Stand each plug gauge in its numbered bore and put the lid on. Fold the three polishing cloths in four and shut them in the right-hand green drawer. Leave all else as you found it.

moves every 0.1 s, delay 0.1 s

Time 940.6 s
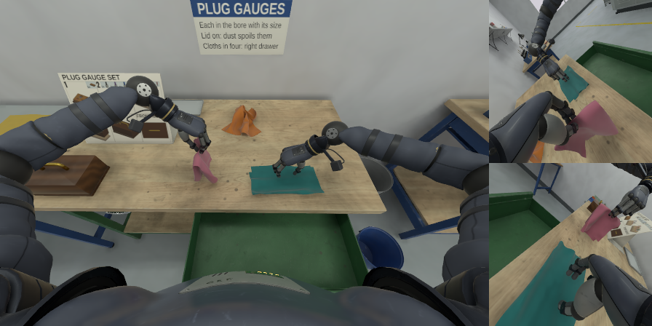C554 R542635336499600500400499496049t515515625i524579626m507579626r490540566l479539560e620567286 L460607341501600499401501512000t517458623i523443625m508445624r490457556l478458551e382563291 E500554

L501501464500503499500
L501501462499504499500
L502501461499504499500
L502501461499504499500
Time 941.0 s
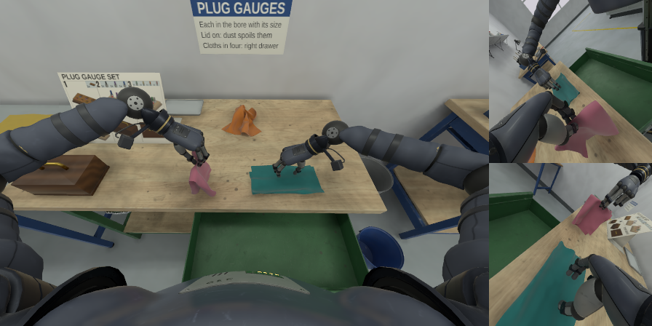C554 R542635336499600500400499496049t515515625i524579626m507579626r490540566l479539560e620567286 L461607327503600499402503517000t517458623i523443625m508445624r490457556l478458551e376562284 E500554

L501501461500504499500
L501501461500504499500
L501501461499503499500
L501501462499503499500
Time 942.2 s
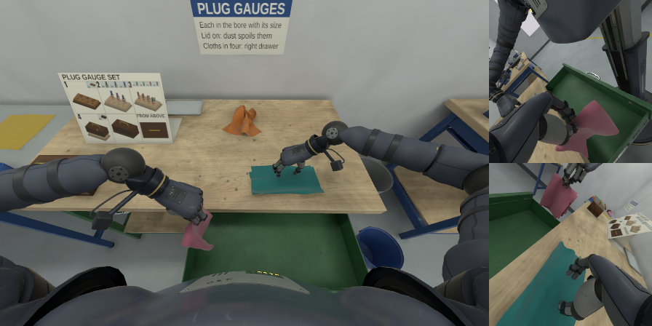C554 R542635336499600500400499496049t515515625i524579626m507579626r490540566l479539560e620567286 L463618286500600500404500529000t517458623i523443625m508445624r490457556l478458551e368563268 E500554

L504526495502499506500
L505523496502498507500
L505520497502497509500
L505520498502495511500
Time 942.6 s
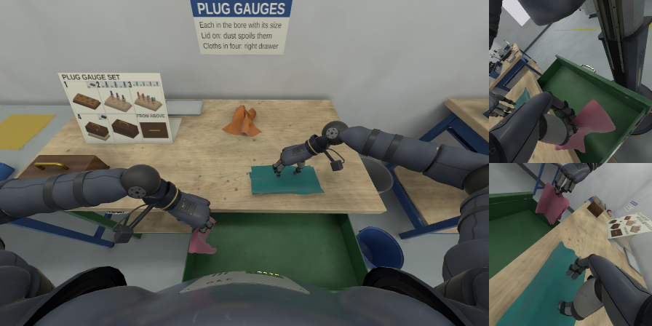C554 R542635336499600500400499496049t515515625i524579626m507579626r490540566l479539560e620567286 L465629284491600502404491527000t517458623i523443625m508445624r490457556l478458551e371569273 E500554

L506522497502493514500
L507522497503493515500
L507522498503493515500
L507520499503493514500
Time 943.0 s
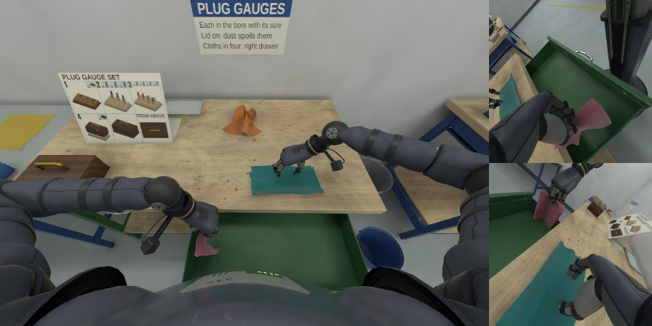C554 R542635336499600500400499496049t515515625i524579626m507579626r490540566l479539560e620567286 L467638283472596503406472518000t517458623i523443625m508445624r490457556l478458551e379577282 E500554

L509518499503493512500e530518522
L511518498502495509500
L514519499501497505500
L517519499501498503500
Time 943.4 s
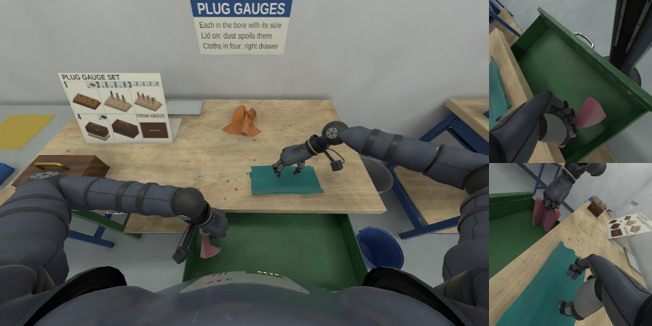C554 R542635336499600500400499496049t515515625i524579626m507579626r490540566l479539560e620567286 L470646282455589503411455508000t517459623i523443625m508445624r490457556l478458551e391586291 E500554

L519518499
L521517499500499500500
L521517499500499500500
L521516499
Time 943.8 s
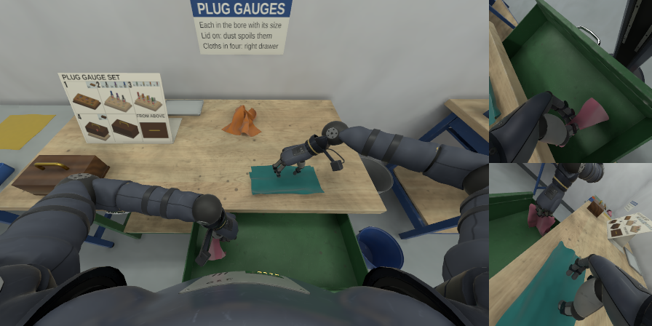C554 R542635336499600500400499496049t515515625i524579626m507579626r490540566l479539560e620567286 L478654282452588502412452505000t517459623i523443625m508445624r490457556l478458551e401593294 E500554

L519515499
L514511500
L509506500
L504503500
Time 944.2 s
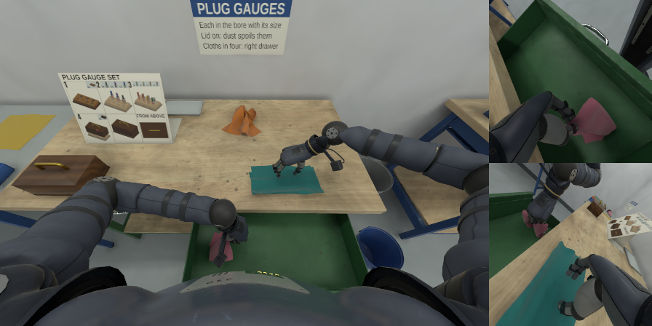C554 R542635336499600500400499496049t515515625i524579626m507579626r490540566l479539560e620567286 L485660282452588502412452505000t517459623i523443625m508445624r490457556l478458551e409598296 E500554

hold
hold
hold
hold
L498497500500500499500
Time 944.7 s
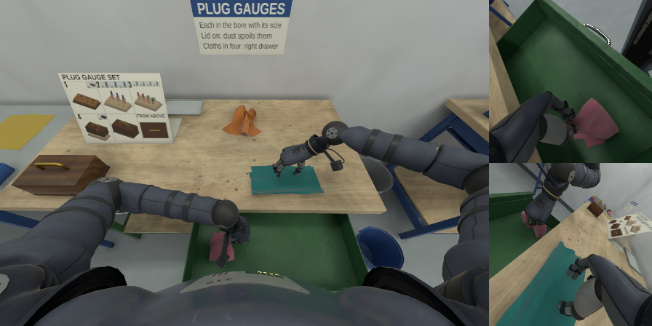C554 R542635336499600500400499496049t515515625i524579626m507579626r490540566l479539560e620567286 L487661282452588503412452505000t517459623i523443625m508445624r490457556l478458551e410599296 E500554

L495493500500500498500
L491488500500501496500
L487484500499502494500
L484482501499502493500
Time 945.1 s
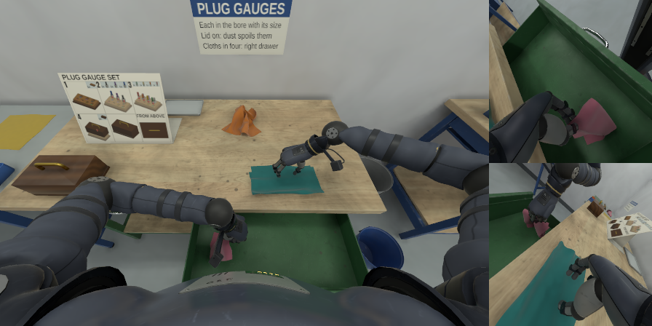C554 R542635336499600500400499496049t515515625i524579626m507579626r490540566l479539560e620567286 L484657282456590503410456506000t517459623i523443625m508445624r490457556l478458551e406597295 E500554

L483481501499501493500
L483481501499501493500
L484481501500502493500
L483481501499503492500
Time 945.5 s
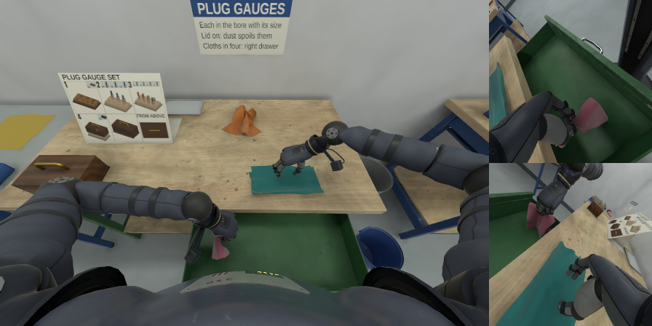C554 R542635336499600500400499496049t515515625i524579626m507579626r490540566l479539560e620567286 L477649282466594503406466509000t517458623i523443625m508445624r490457556l478458551e394590290 E500554

L481481501498504492500
L480481501498505491500
L479480502498505491500
L479479501498505490500
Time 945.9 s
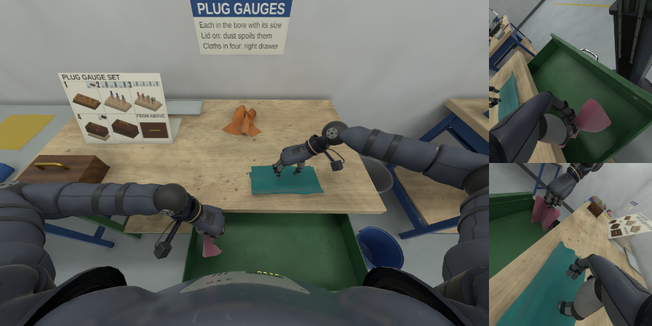C554 R542635336499600500400499496049t515515625i524579626m507579626r490540566l479539560e620567286 L470641282479598503403479515000t517458623i523443625m508445624r490457556l478458551e381580282 E500554

L479480502498505490500
L478481501498506490500
L476483501498505491500
L475486501499502493500
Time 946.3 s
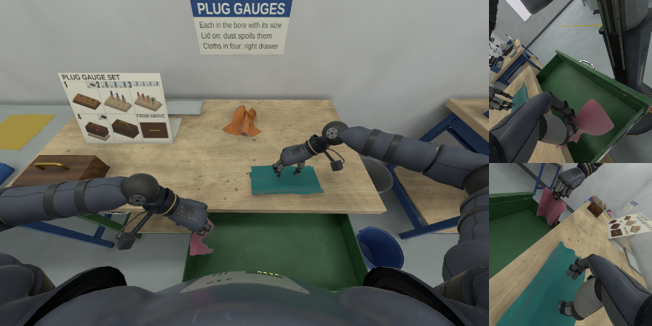C554 R542635336499600500400499496049t515515625i524579626m507579626r490540566l479539560e620567286 L461633283494600501403494524000t517458623i523443625m508445624r490457556l478458551e369568269 E500554

L474490501499500496500
L473494500499499498500
L472497499499497499500
L473501498500496501500
